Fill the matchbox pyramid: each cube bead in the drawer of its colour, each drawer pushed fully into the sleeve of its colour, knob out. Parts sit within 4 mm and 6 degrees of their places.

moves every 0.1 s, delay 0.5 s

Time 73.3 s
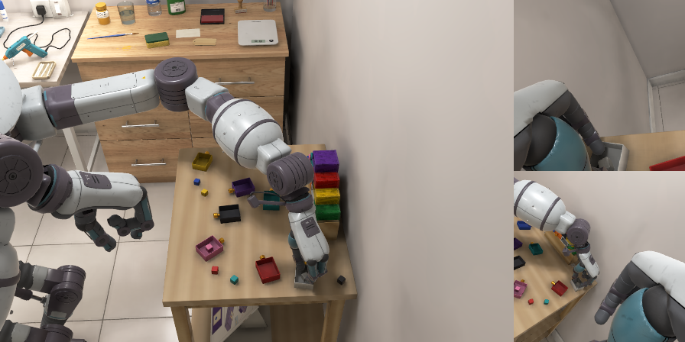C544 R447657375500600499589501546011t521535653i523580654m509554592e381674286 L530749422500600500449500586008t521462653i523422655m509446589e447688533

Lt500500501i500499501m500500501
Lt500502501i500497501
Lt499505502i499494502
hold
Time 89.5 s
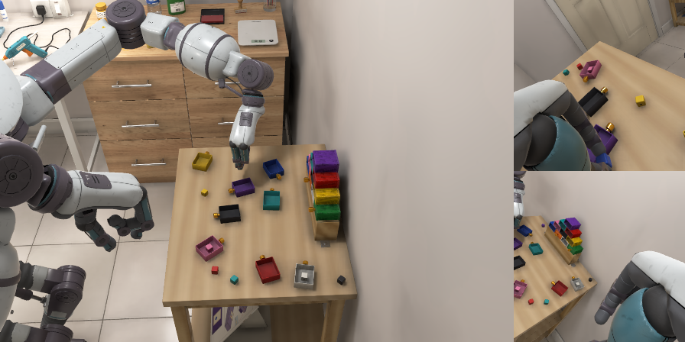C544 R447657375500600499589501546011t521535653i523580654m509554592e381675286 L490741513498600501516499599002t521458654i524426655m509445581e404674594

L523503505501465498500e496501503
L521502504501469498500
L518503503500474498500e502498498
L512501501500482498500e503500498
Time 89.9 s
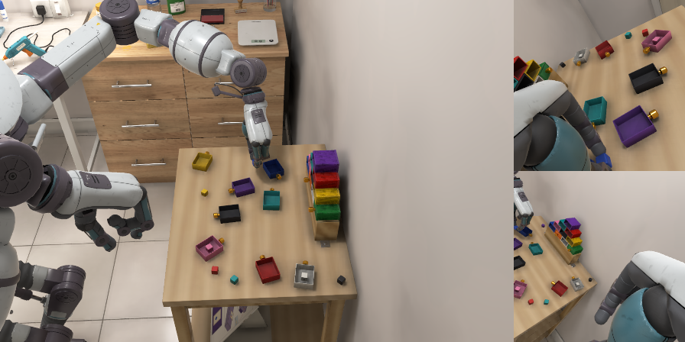C544 R447657375500600499589501546011t521535653i523580654m509554592e381674286 L500742516498600500464499593002t521458654i524426655m509445581e399673597

L507502501501489499500e502501499
L503501500501495499500e500500500
hold
L500500500
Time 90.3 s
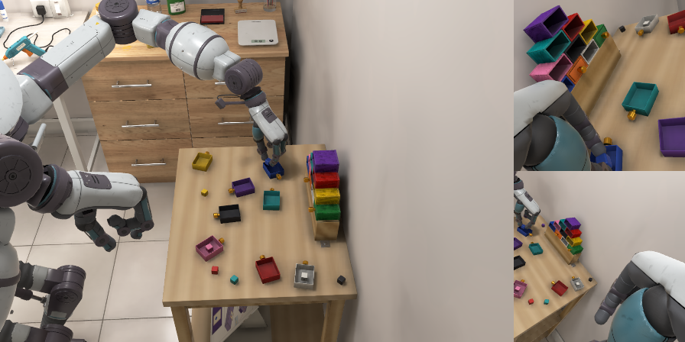C544 R447657375500600499589501546011t521535653i523580654m509554592e381675286 L511743518499600500421499561002t521458654i524426655m509445581e398673598

hold
hold
L500503500
L500507500
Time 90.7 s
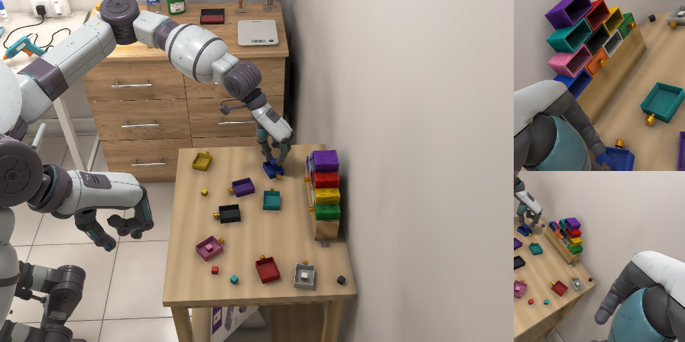C544 R447657375500600499589501546011t521535653i523580654m509554592e381674286 L514744519500600499413500549002t521458654i524426655m509445581e399673597

L500510500
L500511499t501495499i501505499
L500509500t500498500i500502500
L500507500t500501500i500499500
L500504500
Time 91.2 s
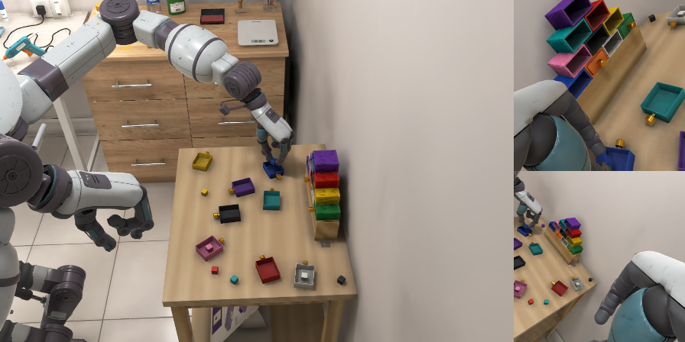C544 R447657375500600499589501546011t521535653i523580654m509554592e381674286 L514744519500600500413500549002t521458654i524426655m509445581e399673597

Lt500501500
Li500499500
Lt500503500i499497500
Li499496500
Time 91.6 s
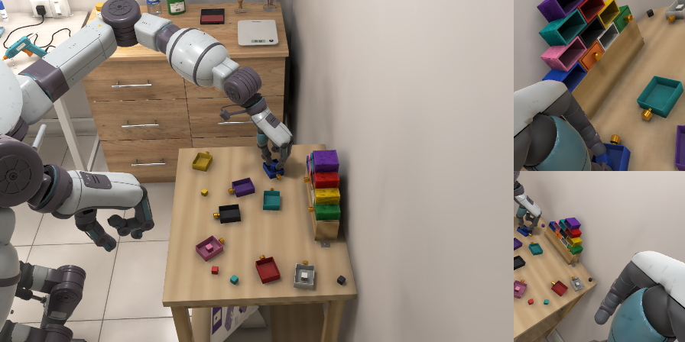C544 R447657375500600499589501546011t521535653i523580654m509554592e381675286 L514748518500600500413500549002t521458654i524425655m509445581e400675597

Lt500503500
Lt500503500
Lt500504500i500497500
Li500496500
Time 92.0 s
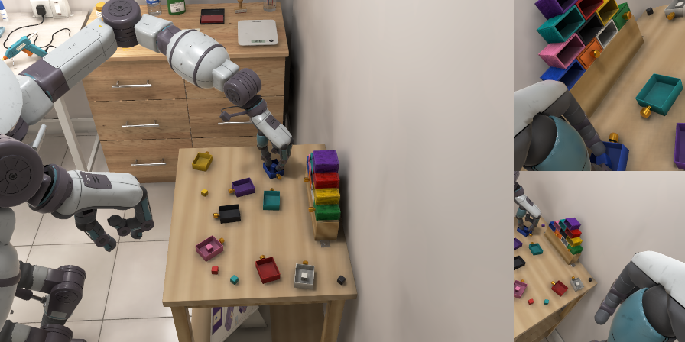C544 R447657375500600499589501546011t521535653i523580654m509554592e381674286 L514749518500600500413500549005t521460654i524424655m509445581e400675597

Lt500504500
Lt500505501i499496501
L500501500500499500500t499501501i499498501m500500512
L500501500500497500500t500497501i500502501
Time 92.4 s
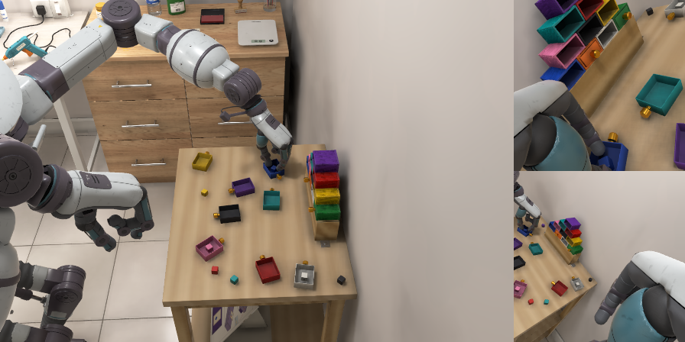C544 R447657375500600499589501546011t521535653i523580654m509554592e381674286 L514749518500600500413500549006t522460653i523423655m509445581e400675597

L500502499500495500500i500503500
L500502499500493499500t500496500i501505500
L500501498500492499500t500497499
L500500499500494500500i500501500m500500497
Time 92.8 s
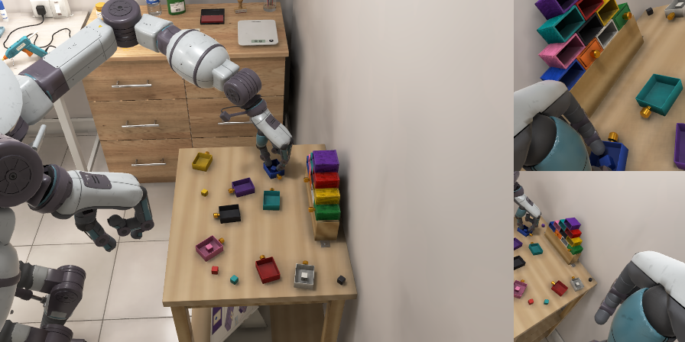C544 R447657375500600499589501546011t521535653i523580654m509554592e381674286 L514749518500600500413500549006t522461653i524422654m509445581e400675597

L500500500500499500500
L500500500500510500500
L500500501500521500500i500502499
Re500500500 L501500501500528500500e503523502
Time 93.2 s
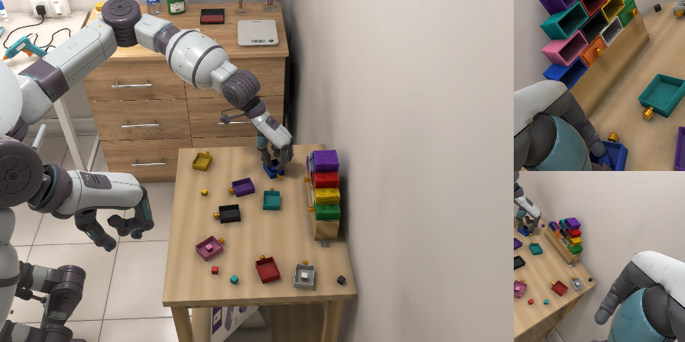C544 R447657375500600499589501546011t521535653i523580654m509554592e381675286 L514750518500600500410500543002t522458654i524425655m509445592e400674597

L501500501500531500500t500499500e508535500
L500501501499531501500e510540498
L500501501499529501500e512534494
L500500500500525500500
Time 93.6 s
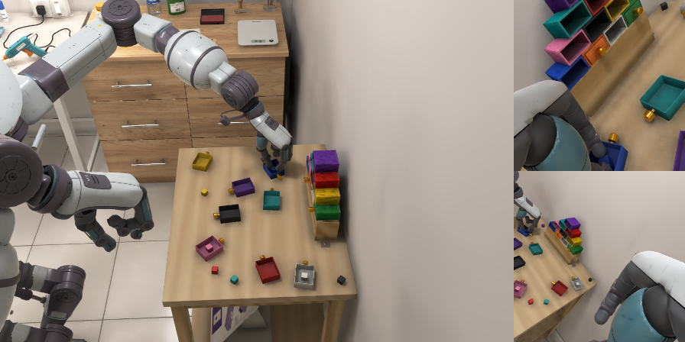C544 R447657375500600499589501546011t521535653i523580654m509554592e381674286 L514750518500600500408500540001t522457653i524425655m509445590e400675597

L500499500500515500500
L500501500500506501500
L500501500
hold
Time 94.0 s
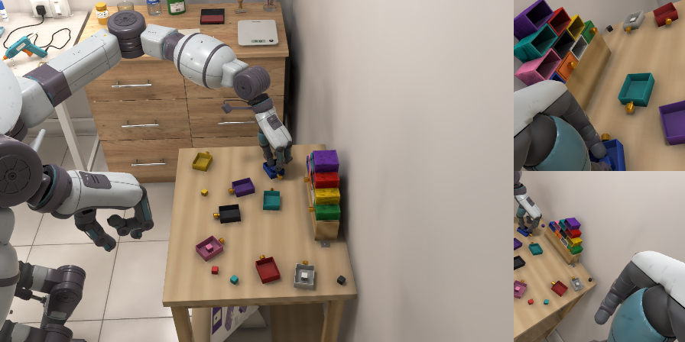C544 R447657375500600499589501546011t521535653i523580654m509554592e381675286 L514749518501600500436500577000t522456653i524427654m509445590e402687598

L500500500t500499500
hold
L500500500500501500500
L501500501500504500500
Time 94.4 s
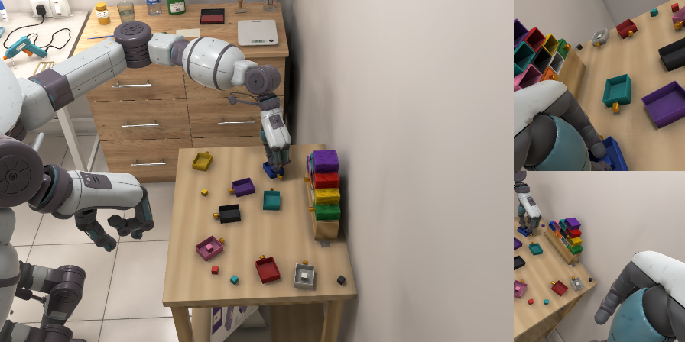C544 R447657375500600499589501546011t521535653i523580654m509554592e381674286 L514749518501600499456501590000t522456653i524427654m509445590e406693595

L501501501500505500500
hold
hold
L500499500
L500493500
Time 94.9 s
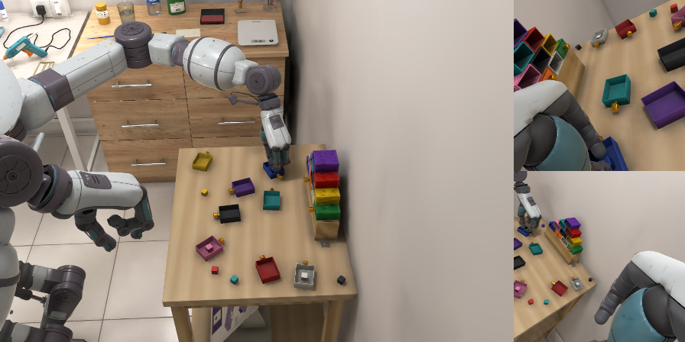C544 R447657375500600499589501546011t521535653i523580654m509554592e381674286 L514749518500600500457500590000t522455653i524427654m509445590e406693595

L500486500500499500500
L501482499500494500500t500504500i500497500m500500501
L501484498500488500500t500507500i499495500m500500502e493488505
L501491496499479500500e489487508
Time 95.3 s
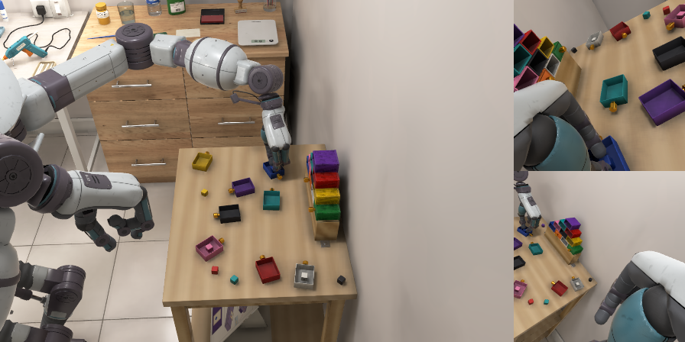C544 R447657375500600499589501546011t521535653i523580654m509554592e381674286 L514749519500600500461500592000t522455653i524427654m509445590e407693594

L502497495499472499500m500500502e487486509
L502500493499468499500e489486507
L502501493499468499500e491485505
L502501493499468498500
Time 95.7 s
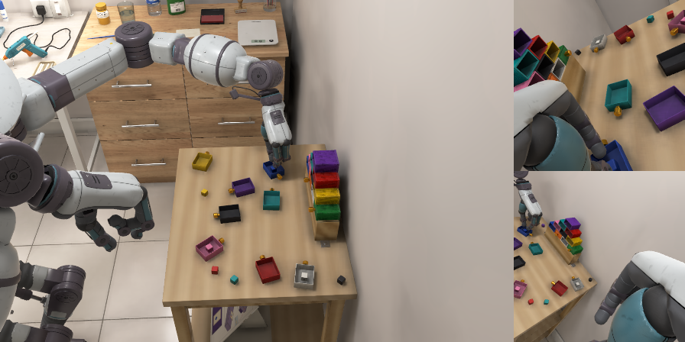C544 R447657375500600499589501546011t521535653i523580654m509554592e381674286 L514745519500600500458500591000t522456653i524427654m509445590e407692595

L502501493500468498500e500493499
L502502493500467498500e506503496
L503503493500465498500e512503491
L503503493500463498500e517498486
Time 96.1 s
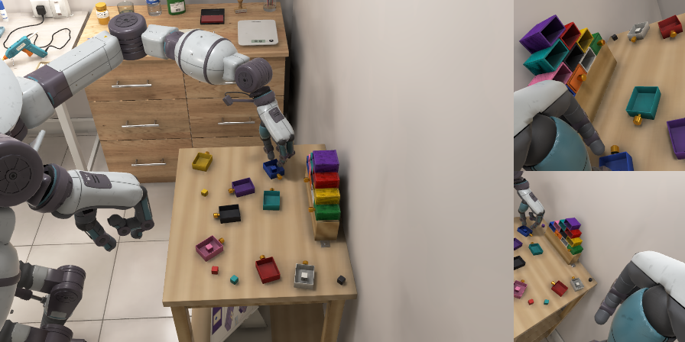C544 R447657375500600499589501546011t521535653i523580654m509554592e381674286 L515742516500600499428501569007t522462653i523422654m509445592e402686597

L503501491501463498500e522493481
L502504492501464499500e526493476
L504502492501468499500
L503501494502474499500
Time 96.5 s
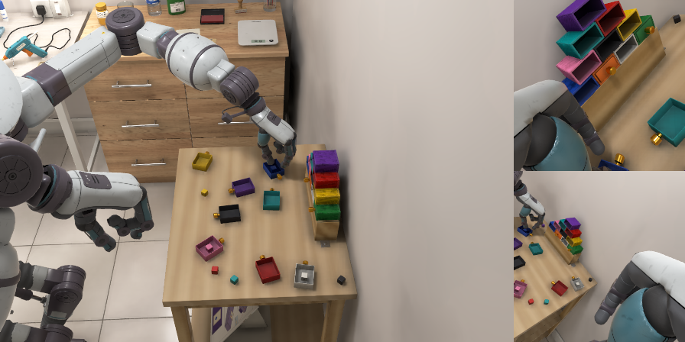C544 R447657375500600499589501546011t521535653i523580654m509554592e381675286 L516743514502600498404503528007t522462653i523422654m509445592e402683597

L500504496502482499500
L501501498501490500500
L500501500501496500500
L500500500
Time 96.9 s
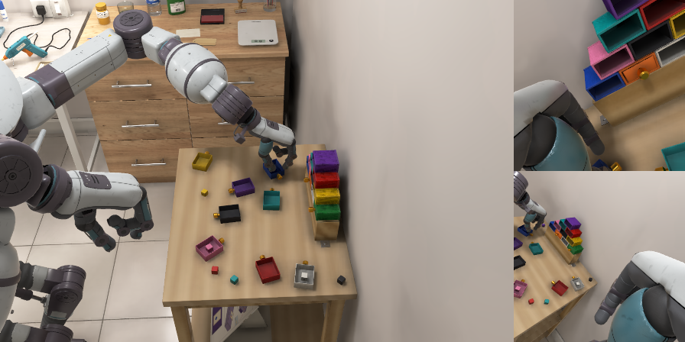C544 R447657375500600499589501546011t521535653i523580654m509554592e381675286 L517744511505600499403504476007t522462653i523422654m509445592e410682591

hold
hold
L500505499
L500510499500500501500
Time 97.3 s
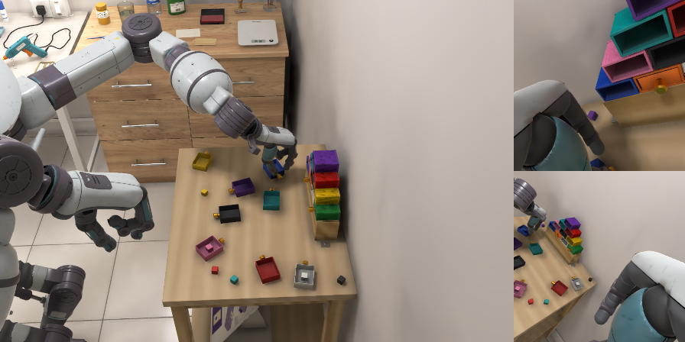C544 R447657375500600499589501546011t521535653i523580654m509554592e381674286 L518745509506600502414506450007t522462653i523422654m509445592e417681584

L499514500e501504500
L499515501t500499500e500503501
L499514501t499496501i500503501e500504501
L500510501
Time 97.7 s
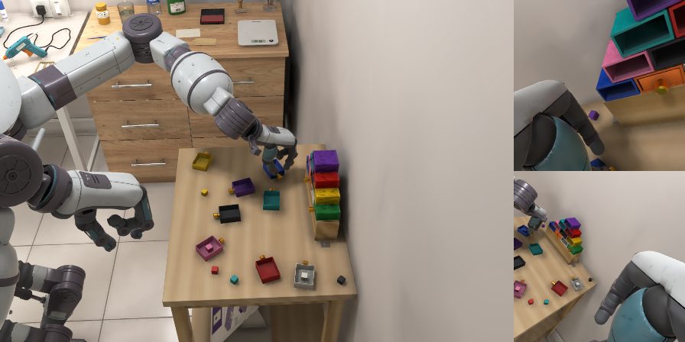C544 R447657375500600499589501546011t521535653i523580654m509554592e381674286 L518745509506600502414506449007t522462653i523422654m509445592e418681583

L500505500t500496500i501504500
Lt501497499i501503499
L500502500t501493498i501507498m500500498
Lt501489497i501510497m500501496
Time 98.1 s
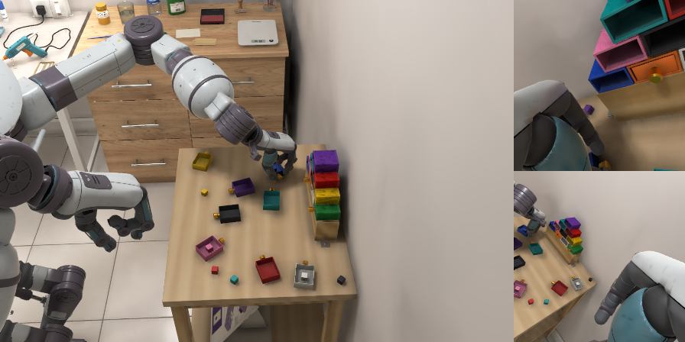C544 R447657375500600499589501546011t521535653i523580654m509554592e381675286 L518750509505600502414506449007t522462653i523422654m509445592e418683583

Lt502486496i502513496
Lt501485495m500500496
Lt501486496m500500496
Lt501487496m500500496
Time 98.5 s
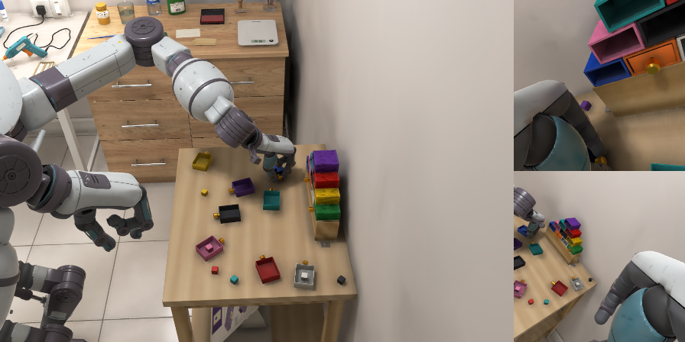C544 R447657375500600499589501546011t521535653i523580654m509554592e381675286 L518752509505600502414506449002t521458653i524426655m509445592e418684583

Lt501488497i501511497m500500496
L500497500t501489497i501510497m500500496
L500492500t501490497m500500496
L500484500t501492498i501508498m500500497
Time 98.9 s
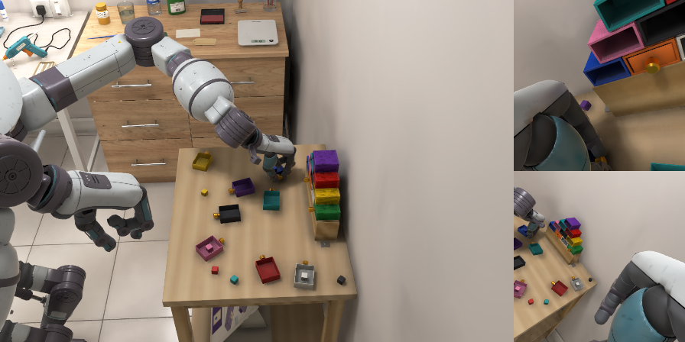C544 R447657375500600499589501546011t521535653i523580654m509554592e381675286 L518752509505600502414505449000t521456653i524428654m509446589e418684583

L500479500t501494498i501506498m500499497
L500483500t501495498i501505498
L500492500t501496499i500504499m500499500e499494500
L500504499m500500502e500499500
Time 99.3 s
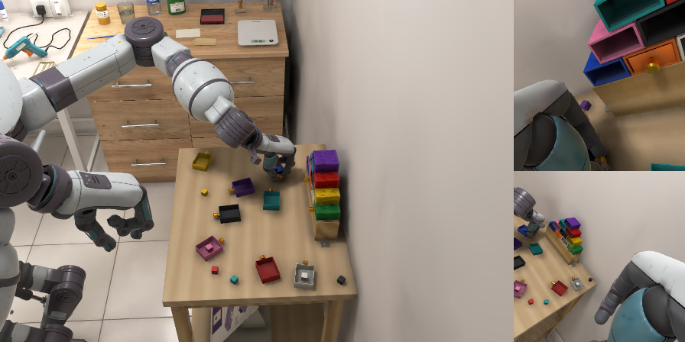C544 R447657375500600499589501546011t521535653i523580654m509554592e381675286 L518752509505600502414505449000t521456653i524427655m509446584e418683583

L500511499t501492498i501508498e502503498
L500515500t502491497i502509497m500500501e501506500
L500511500t501492498i501507498m500500499e500504501
L499508501t501493498
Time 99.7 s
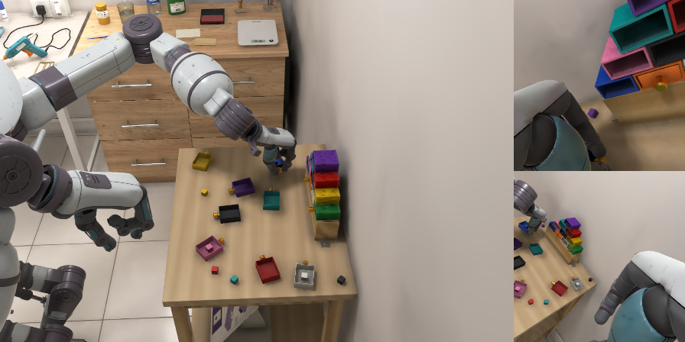C544 R447657375500600499589501546011t521535653i523580654m509554592e381675286 L518745509505600502414506449000t521456653i524427655m509445579e418681584

hold
Lm500499499
Li501506498
Lt501494499
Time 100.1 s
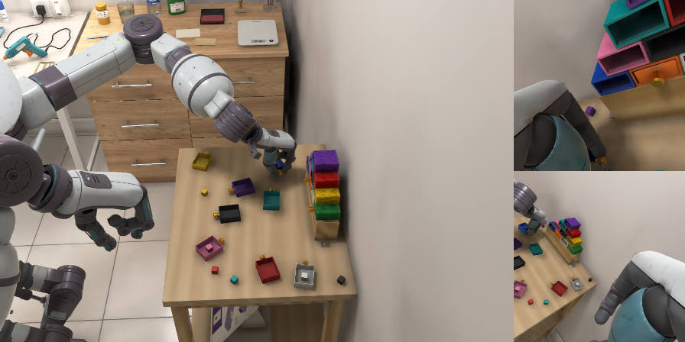C544 R447657375500600499589501546011t521535653i523580654m509554592e381674286 L518748509505600502414506449000t521456653i524427655m509445581e418681583

L500503499501500500500m500501501
L500505499502500499500t501495499i501504499
L500506499t500498499i500501500m500500501
L500505500502500498500t500500499i500499500m500499499
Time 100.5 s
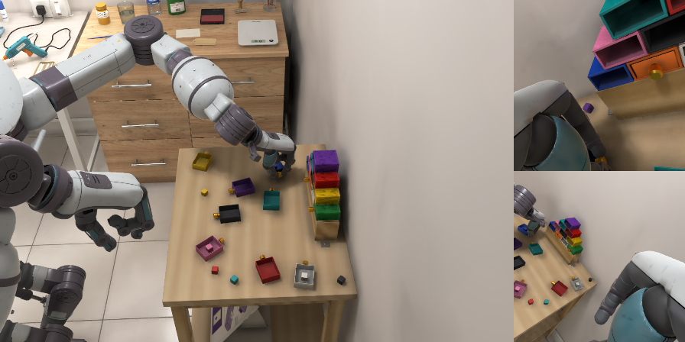C544 R447657375500600499589501546011t521535653i523580654m509554592e381675286 L518750509505600502414506449000t521456653i524427655m509445580e418682583

L500503500t500501500
Lt500501500i500499500
Lt500501500
Lt500504500i499497500
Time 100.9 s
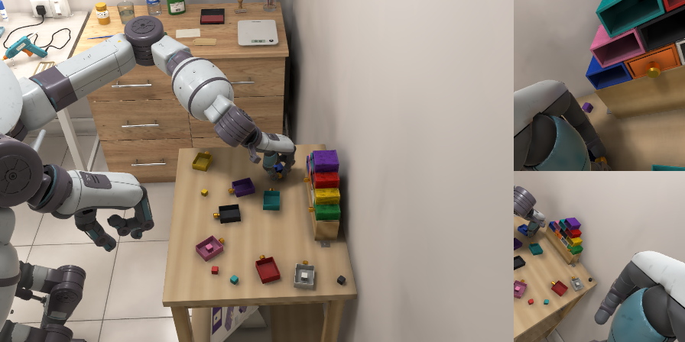C544 R447657375500600499589501546011t521535653i523580654m509554592e381675286 L518751509506600504414507449000t521457653i524427655m509445580e419683583

Lt500505500i499496500
Li499497499
Lt501504501i500499500
Lt501503500i500501500
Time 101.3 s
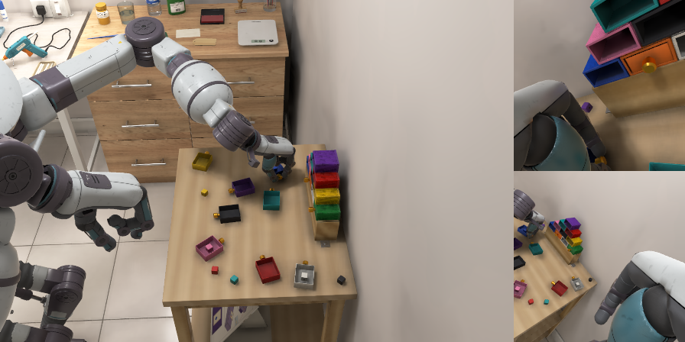C544 R447657375500600499589501546011t521535653i523580654m509554592e381675286 L518752509507600506414509450003t521458653i524425655m509444579e419683583

Li500501500
hold
L500500500t500502501
L500494500
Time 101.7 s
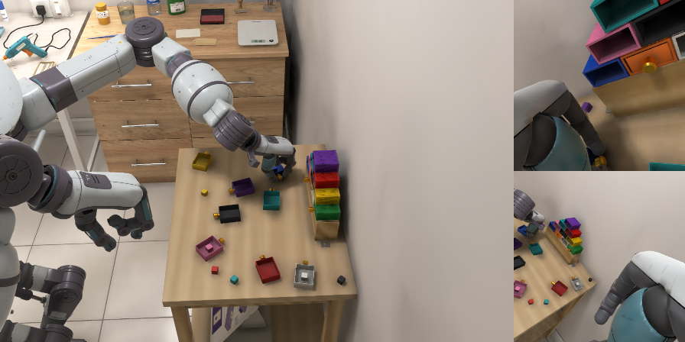C544 R447657375500600499589501546011t521535653i523580654m509554592e381675286 L518752509507600506414509450007t521460653i523422655m509444579e419683583

L500487500t500501501
L500478500501500501500t500499500m500502503e499489499
L501475499503500502500i500499500m500501504e503483493
L502482497509500505500m499501509
L503495496515500508500t500499500
L504504494519500510500m500500504
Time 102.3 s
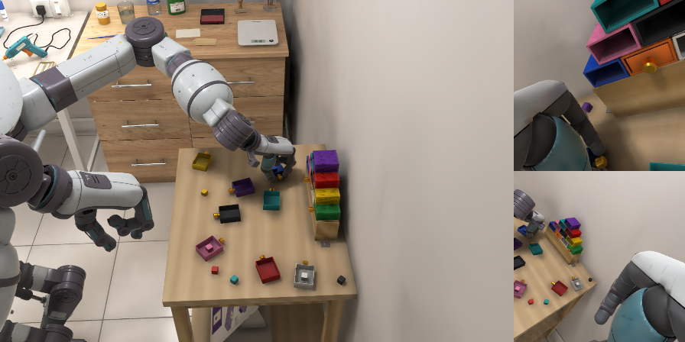C544 R447657375500600499589501546011t521535653i523580654m509554592e381675286 L518751509507600506414509450010t521463653i523423655m509444579e419683583

L504508494520500511500m500500503
L503506496516500508500m500500503e520491468
L502503498510500505500
L500500499505500502500m500500503
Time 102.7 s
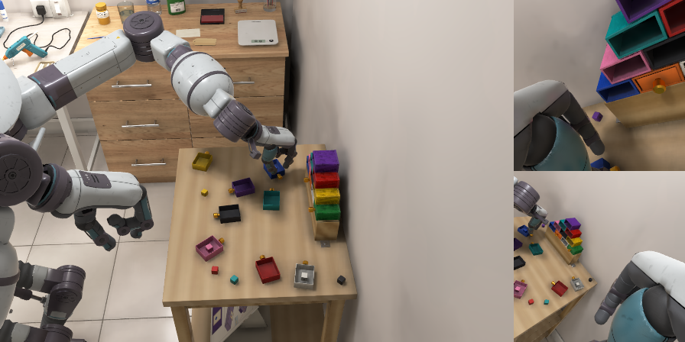C544 R447656375500600499589501546011t521535653i523580654m509554592e381674286 L518743509504599511414509450009t521463653i523422655m509445584e420677580

L500500500
hold
hold
hold
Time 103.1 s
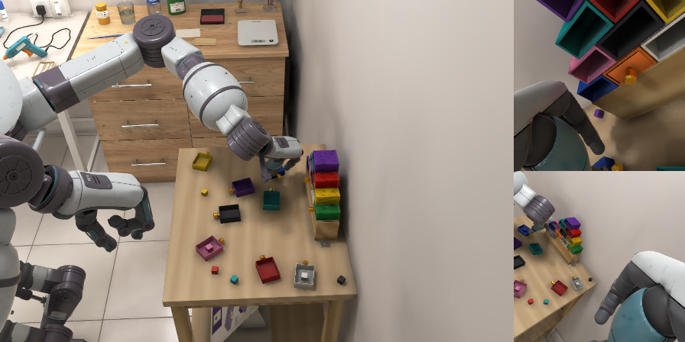C544 R447657374500600499589501546011t521535653i523580654m509554592e381674286 L519745508490593536412509452008t521462653i524422655m509446590e430674566

hold
L500504500
L499510500
L499515501
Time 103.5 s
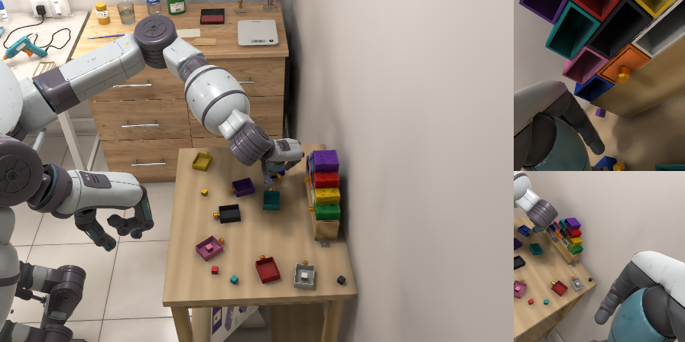C544 R447657375500600499589501546011t521535653i523580654m509554592e381675286 L519745508488591540412509453008t521462653i524422655m509446593e432673563

L500516501t500498500i500501500
L500514501t500495500i500504500
L499511501t500495500
Lt500496500i500504500
Lt501498499
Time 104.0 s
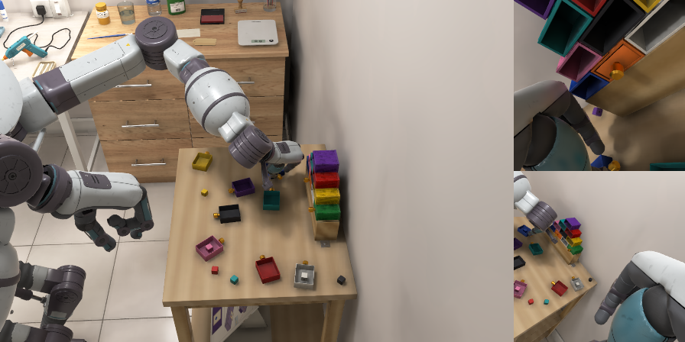C544 R447657375500600499589501546011t521535653i523580654m509554592e381675286 L519747508488591540412509453008t521462653i524422655m509446593e432674563

Lt501493498i501506498m500500498
Lt502488496i502511496m500501496
L500498501499500500500t502487496i502512496e499495500
L500493501t503487496m500500496
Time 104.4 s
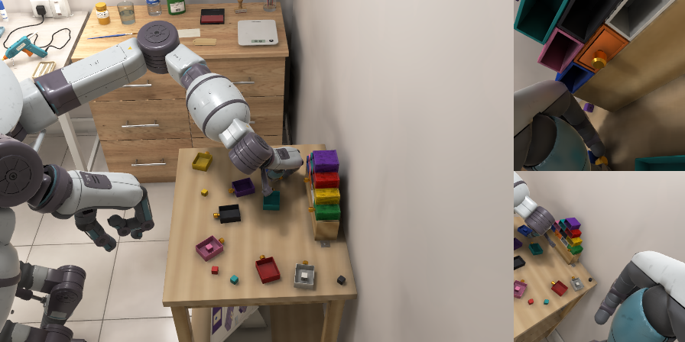C544 R447657375500600499589501546011t521535653i523580654m509554592e381675286 L518752508488591540412509453003t521458653i524425655m509446593e433677564

L500488501499500499500t502490497i501509497m500500496
L500487500t502494499i501505499m500500496
L500491500t502496499i501503499m500500496
Lm500500496
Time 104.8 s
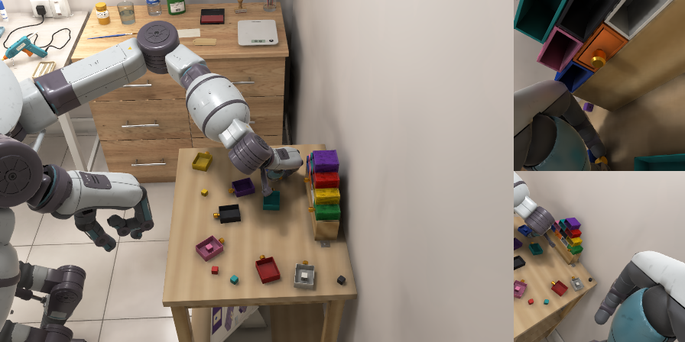C544 R447657375500600499589501546011t521535653i523580654m509554592e381675286 L518752508488591539412509453000t520456652i524427654m509446590e432677564

Li500504499m500500496
Lt501495499m500499497
L500499500
L500495499502500501500
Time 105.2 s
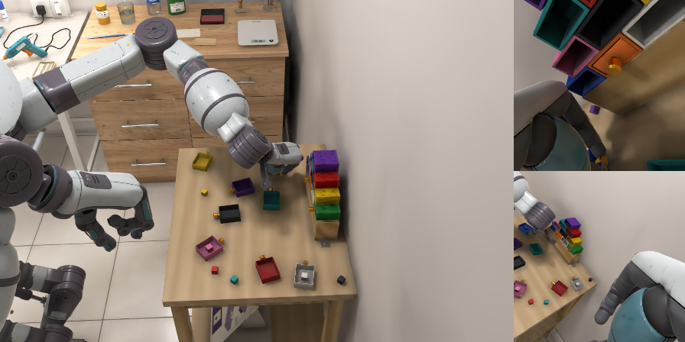C544 R447657375500600499589501546011t521535653i523580654m509554592e381674286 L518749508489592538412509453000t521456653i524427654m509446586e431675565

L500491499504501501500
L499490498504506501500t500495499i501506499m500499500
L497491497503512501500
L495492497502520500500e486491518
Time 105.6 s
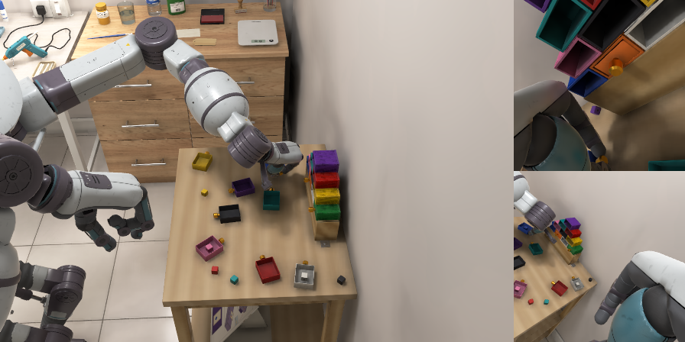C544 R447657375500600499589501546011t521535653i523580654m509554592e381674286 L518748508489592538412509453000t521456653i524426655m509446580e431675565

L493493497501526500500t501493498i501507498e479491528
L491494497500530500500t501491497i501508497m500500499e474497535
L491493497499532500500t501490497i501509497e470498538
L491495497499533500500t502489497i502511497e469504538
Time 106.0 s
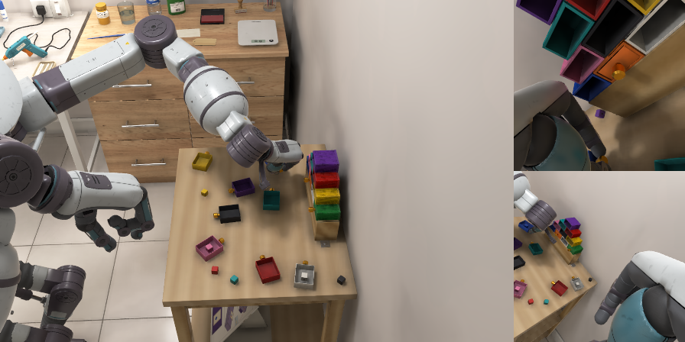C544 R447657374500600499589501546011t521535653i523580654m509554592e381674286 L518744508490590543410510458000t521456653i524426655m509445580e431673564

L492493497499534500500t502488496i502512496m500500499e467503537
L491495498499534501500t502487496i502513495e466505536
L492493498498534501500e467505532
L492494498498534501500e468505529
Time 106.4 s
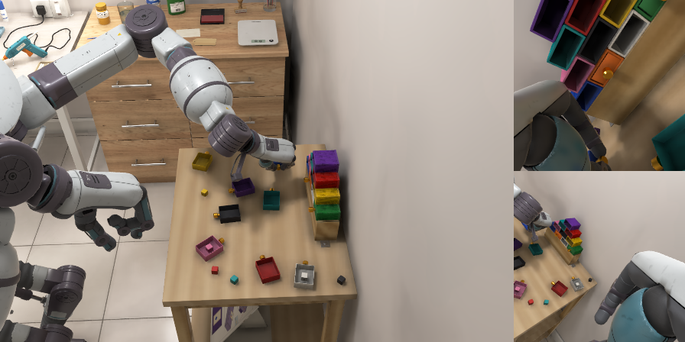C544 R447657375500600499589501546011t521535653i523580654m509554592e381674286 L516741507505589546401510490000t521456653i524427655m509444580e424670573

L493493499498533500500i502513496e472503523
L493495499499531501500e477501518
L494494499499529501500e483499512
L495495499499527501500e488502509
